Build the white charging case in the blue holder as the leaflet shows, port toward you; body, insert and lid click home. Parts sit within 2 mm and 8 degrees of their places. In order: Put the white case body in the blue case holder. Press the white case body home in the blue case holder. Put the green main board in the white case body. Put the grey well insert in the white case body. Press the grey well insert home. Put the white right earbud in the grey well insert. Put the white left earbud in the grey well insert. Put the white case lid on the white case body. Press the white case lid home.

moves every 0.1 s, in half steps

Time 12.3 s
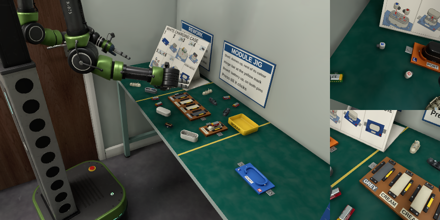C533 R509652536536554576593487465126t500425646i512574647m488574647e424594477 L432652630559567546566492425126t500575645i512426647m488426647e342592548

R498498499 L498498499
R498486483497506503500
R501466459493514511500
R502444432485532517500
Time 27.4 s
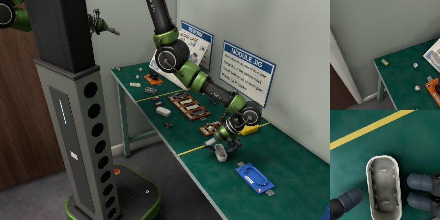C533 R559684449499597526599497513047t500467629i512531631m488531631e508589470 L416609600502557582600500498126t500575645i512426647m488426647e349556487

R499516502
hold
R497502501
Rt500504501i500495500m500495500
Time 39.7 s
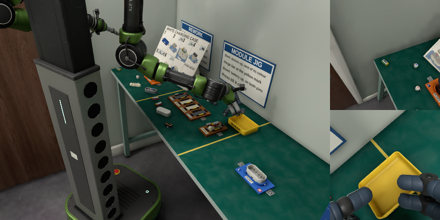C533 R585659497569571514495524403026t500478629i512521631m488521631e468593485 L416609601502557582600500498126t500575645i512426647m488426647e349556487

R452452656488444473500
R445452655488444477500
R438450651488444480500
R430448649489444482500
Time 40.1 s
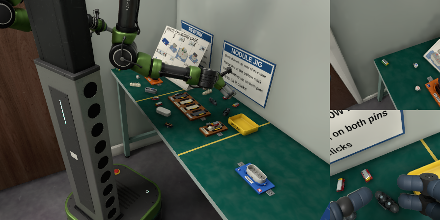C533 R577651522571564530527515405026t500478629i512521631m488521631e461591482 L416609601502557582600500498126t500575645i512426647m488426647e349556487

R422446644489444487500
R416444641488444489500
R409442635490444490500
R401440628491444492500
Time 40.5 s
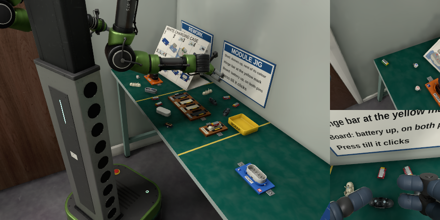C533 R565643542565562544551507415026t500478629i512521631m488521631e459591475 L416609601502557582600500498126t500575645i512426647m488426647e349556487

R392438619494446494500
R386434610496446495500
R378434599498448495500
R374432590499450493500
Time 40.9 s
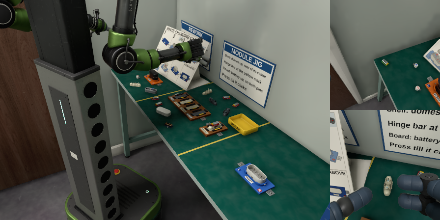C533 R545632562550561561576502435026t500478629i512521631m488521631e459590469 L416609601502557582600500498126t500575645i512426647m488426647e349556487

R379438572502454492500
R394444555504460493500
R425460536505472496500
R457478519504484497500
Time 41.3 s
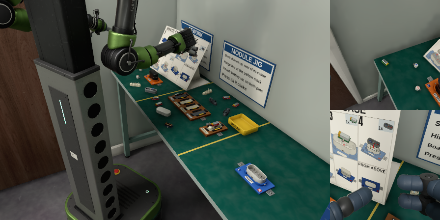C533 R528623571539558571588500452026t500478629i512521631m488521631e460589463 L416609601502557582600500498126t500575645i512426647m488426647e349556487

hold
hold
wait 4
R503500499
hold
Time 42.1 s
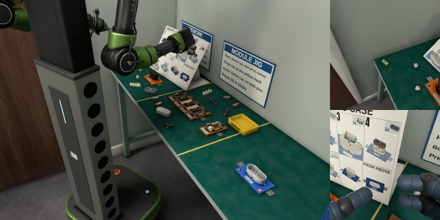C533 R527623572538557573589500454026t500478629i512521631m488521631e461589463 L416609601502557582600500498126t500575645i512426647m488426647e349556487

hold
hold
hold
B503504507
B510513523
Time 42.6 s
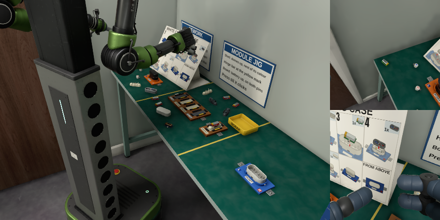C533 R527623573538557573589500454026t500478629i512521631m488521631e461589463 L415609601501557582600500498126t500575645i512426647m488426647e349556487

B518524541
B523530551
B523531551
B519524541
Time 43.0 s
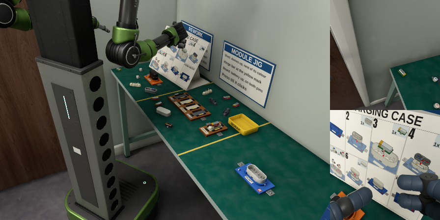C533 R512623599528557577594500466026t500478629i512521631m488521631e461589482 L398609612491558581599500512126t500575645i512426647m488426647e347557491

B510513523
hold
R508496478
hold
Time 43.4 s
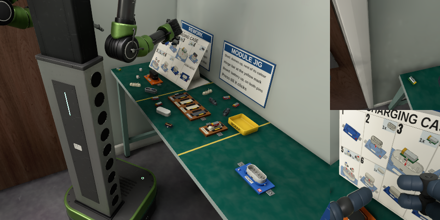C533 R507623606525557578595500470026t500478629i512521631m488521631e460589487 L391609615488557581599500515126t500575645i512426647m488426647e345556491

hold
hold
hold
hold
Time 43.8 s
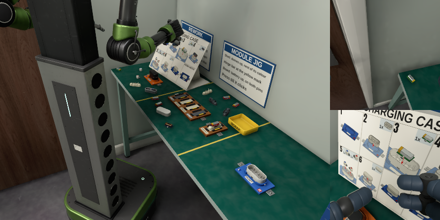C533 R507623606525557578595500470026t500478629i512521631m488521631e461589487 L392609614487557581599500515126t500575645i512426647m488426647e346557491

hold
hold
hold
hold
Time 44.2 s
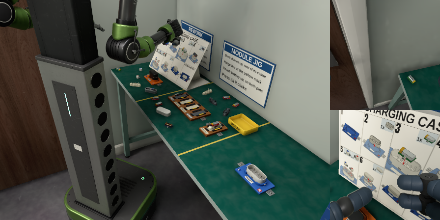C533 R507623606525557578595500470026t500478629i512521631m488521631e460589487 L392609615488557581599500515126t500575645i512426647m488426647e346556491

hold
hold
hold
R500508500e500508500 L500508500e500508500
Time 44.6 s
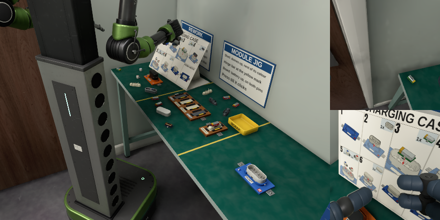C533 R507623606525557578595500470026t500478629i512521631m488521631e460589487 L392609615488557581599500515126t500575645i512426647m488426647e346556491

R500520500e500520500 L500520500e500520500
R501536498e500536500 L501536498e500536500
R500550500e500548500 L500550500e500548500
R500562500e500554500 L500562500e499556502
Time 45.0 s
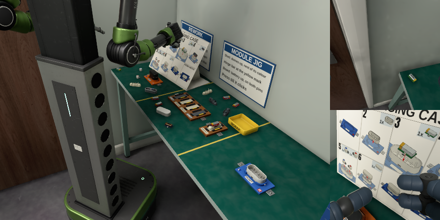C533 R507627606525557578595500470026t500478629i512521631m488521631e460593487 L392614615488557581599500515126t500575645i512426647m488426647e346561491

R500566500e500556500 L500566500e500558503
R500562500e500556500 L500562500e499558502
R500562500e500556500 L500562500e502558501
R500556500e500556500 L500556500e500556500
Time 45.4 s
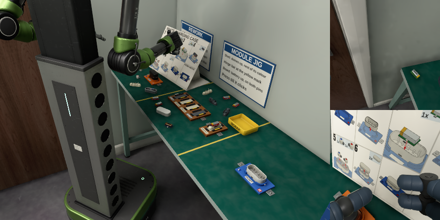C533 R507638606525557578595500470026t500478629i512521631m488521631e460602487 L392624615488557581599500515126t500575645i512426647m488426647e346570492

R500556500e500556500 L500556500e500556500
R500556500e500556500 L500554500e500556500
R500556500e500556500 L500556500e500556500
R500556500e500556500 L500556500e500556500
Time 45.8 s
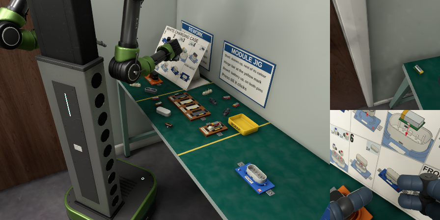C533 R507647606525557578595500470026t500478629i512521631m488521631e460611487 L392633615487557581599500515126t500575645i512426647m488426647e346579492

R500554500e500556500 L500556500e500556500
R500554500e500556500 L500554500e500556500
R500556500e500556500 L500556500e500556500
R500554500e500556500 L500552500e500556500
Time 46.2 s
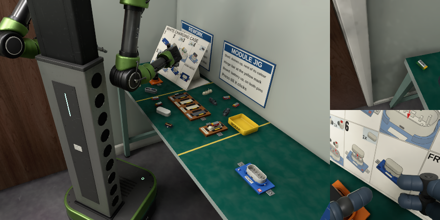C533 R507656606525557578595500470026t500478629i512521631m488521631e460620487 L392642615487557581599500515126t500575645i512426647m488426647e346588492

R500554500e500556500 L500554500e500556500
R500550500e500556500 L500550500e501556498
R500542500e500554500 L500542500e503552497
R500528500e500540500 L500528500e503538497
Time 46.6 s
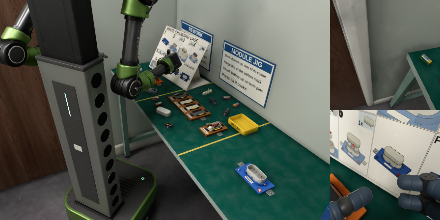C533 R507664606525557578595500470026t500478629i512521631m488521631e460629487 L392650615488557581599500515126t500575645i512426647m488426647e346597492

hold
hold
hold
hold
R479500513493490489500
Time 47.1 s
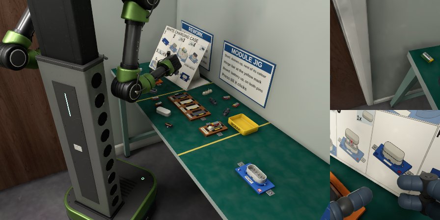C533 R507666606525557578595500470026t500478629i512521631m488521631e460632487 L392652615488558581599500515126t500575645i512426647m488426647e346599491

R456500526485476477500
R430500541478458464500
R415502550477442453500
R413502553480430445500
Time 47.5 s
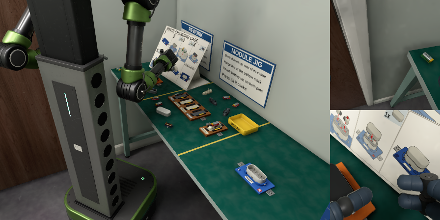C533 R498666611520561577598482488026t500478629i512521631m488521631e467634489 L392652614487557581599500515126t500575645i512426647m488426647e346599491

R414502551486424442500
R418502546493422440500
R420502543497422438500
R425502542499424435500
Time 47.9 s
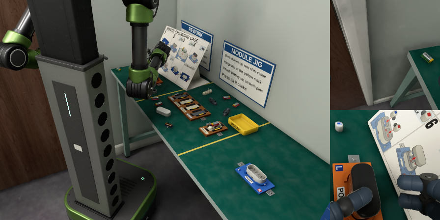C533 R484666619508560579582451529026t500478629i512521631m488521631e474636497 L392652615487557581599500515126t500575645i512426647m488426647e346599491

R427502541502426432500 L500500500
R430502538503426430500
R433500538504428429500
R434502536506430427500
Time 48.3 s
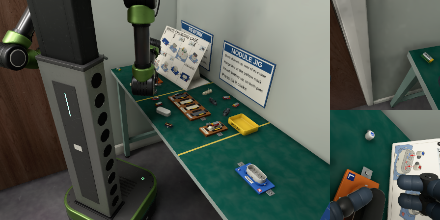C533 R473666625498558581540426554026t500478629i512521631m488521631e477637505 L392652615487557581599500515126t500575645i512426647m488426647e346599491

R434500536506430427500
R434500536507432425500
R435500535508432424500
R437500536511434424500
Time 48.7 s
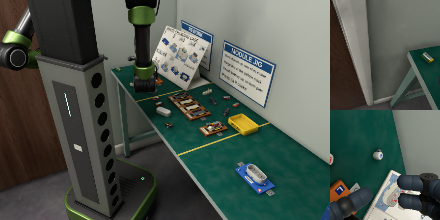C533 R462667631490558581486419556026t500478629i512521631m488521631e477637512 L392652615487557581599500515126t500575645i512426647m488426647e346599491

R437500536512434425500
R437500536512434425500
R435500535512434425500
R435500535512434425500
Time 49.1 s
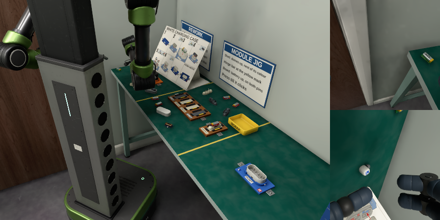C533 R452667637484558580436432536026t500478629i512521631m488521631e475636518 L392652615487558581599500515126t500575645i512426647m488426647e346599491

R434500536511434424500
R433500538507432423500
R433500538501432423500
R431500539493432427500
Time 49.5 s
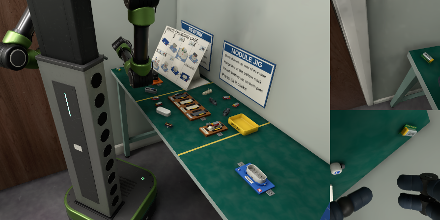C533 R441667643480562576406466503026t500478629i512521631m488521631e471636524 L392652615487557581599500515126t500575645i512426647m488426647e346599491

R431500539484434428500
R431504539473434432500
R434506539462436436500
R438512537452438442500
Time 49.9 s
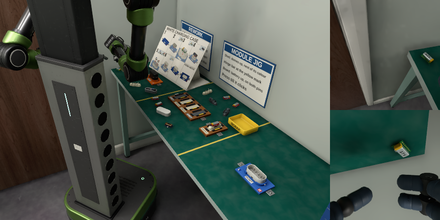C533 R430668650482578560405502469026t500478629i512521631m488521631e464632535 L392652615487557581599500515126t500575645i512426647m488426647e346599491

R444520537442440447500
R453532532434442454500
R463542526429446460500
R478546518434456470500
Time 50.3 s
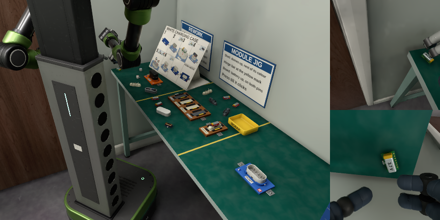C533 R422673654492596525422510438026t500478629i512521631m488521631e454623554 L392652615487558581599500515126t500575645i512426647m488426647e346599491

R490546510447466477500
R499534502465478486500
hold
hold
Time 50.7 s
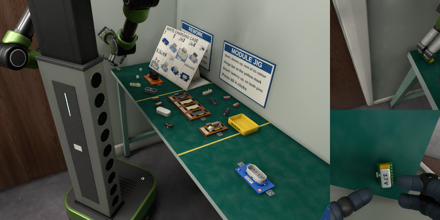C533 R420680655500600500433500426026t500478629i512521631m488521631e448613566 L392652615488558581599500515126t500575645i512426647m488426647e346599491

hold
hold
hold
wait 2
R500498497
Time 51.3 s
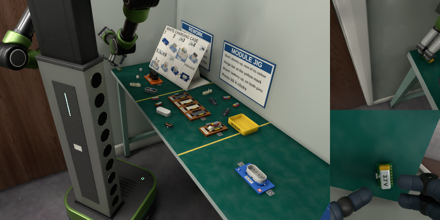C533 R420680655500600500433500426026t500478629i512521631m488521631e448613566 L392652615488558581599500515126t500575645i512426647m488426647e346599491

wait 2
R501514496500502500500
R502532494502504501500
R502540494
R502536494
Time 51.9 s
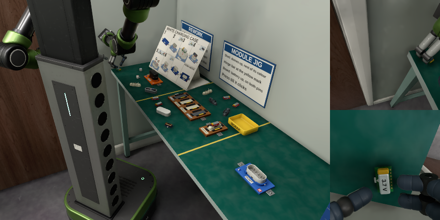C533 R420684655500600500432500426026t500478629i512521631m488521631e448612566 L392652615488558581599500515126t500575645i512426647m488426647e346599491

R503524497
hold
hold
Rt500504500i500496500m500496500
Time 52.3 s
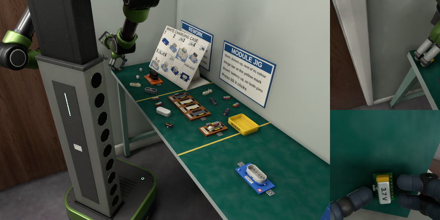C533 R421687654500600500432500427026t500478629i512521631m488521631e448612567 L392652615488558581599500515126t500575645i512426647m488426647e346599491

Rt500505500i500495500m500495500
Rt500505500i500495500m500495500
Rt500505500i500495500m500495500
Rt500505500i500495500m500495500
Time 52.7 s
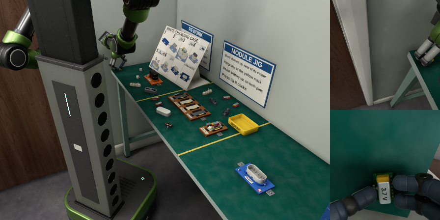C533 R421687654500600500432500427016t500483629i512516631m488516631e448612567 L392652615488558581599500515126t500575645i512426647m488426647e346599491

Rt500505500i500495500m500495500
Rt500505500i500495500m500495500
Rt500505500i500495500m500495500
Rt500501499i500499499m500499499
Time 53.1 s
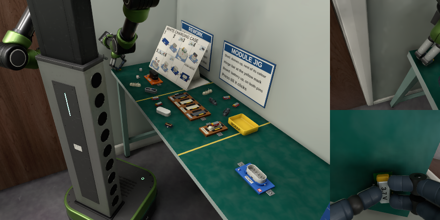C533 R421687655500600500432500427005t500489629i512511631m488511631e448612567 L392652615488558581599500515126t500575645i512426647m488426647e346599491

Rt500502498i500498498m500498498
Rt500503497m500497497
Rt500505498i500496498m500495498
Ri500495498
Rt500506498m500494498
Rt500506497i500494498m500494497
Rt500507496i500494497
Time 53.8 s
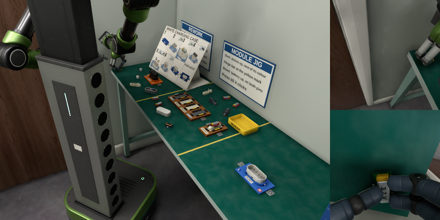C533 R421687654500600500432500427005t500489629i512511631m488511631e448612567 L392652615488558581599500515126t500575645i512426647m488426647e346599491

hold
R506484499t500508495i500493496m500493496
R516454503500498503500
R530414501502500504500
R549376491502508504500t500509494i500492496m500492496
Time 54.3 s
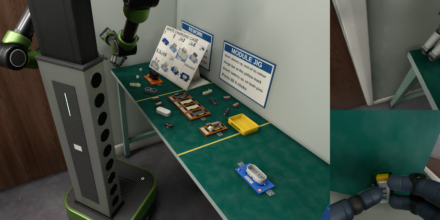C533 R423679655499600501432500427005t500489629i512511631m488511631e450614565 L392652615488558581599500515126t500575645i512426647m488426647e346599491

R571366467501516506500
R594382435501522506500
R614418405499526507500
R629454383499528507500
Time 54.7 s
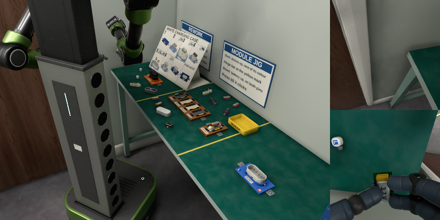C533 R438661646495600502424498435005t500489629i512511631m488511631e458622557 L392652615488558581599500515126t500575645i512426647m488426647e346599491

R638480373498530509500
R641496370498530509500
R642502368498532509500
R642506368496532507500
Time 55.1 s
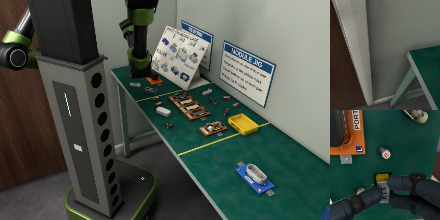C533 R460660625490599503415493448005t500489629i512511631m488511631e469632539 L392652615488558581599500515126t500575645i512426647m488426647e346599491

R641506370496534507500
R641508370496536507500
R639508368495536506500
R637508367493538505500
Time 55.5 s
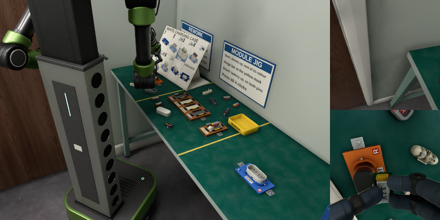C533 R482661605486599504407488466005t500489629i512511631m488511631e476636519 L392652615488558581599500515126t500575645i512426647m488426647e346599491

R636508366490538502500
R634508364489540501500
R630508363487542497500
R628508362485544493500
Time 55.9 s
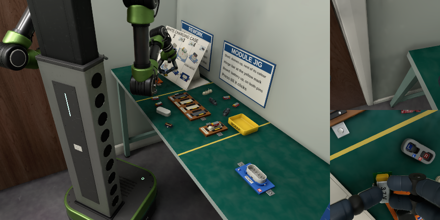C533 R503662584486599502402486487005t500489629i512511631m488511631e476636504 L392652615488557581599500515126t500575645i512426647m488426647e346599491

R625508360486546489500
R622508357487548487500
R619508355490550484500
R615506354489552478500
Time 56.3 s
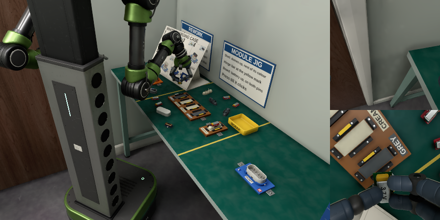C533 R522663561492600499401492514005t500489629i512511631m488511631e469635496 L392652615488557581599500515126t500575645i512426647m488426647e346599491

R609506351489554473500
R605504350487554469500
R600504349485556467500
R597504350484560469500
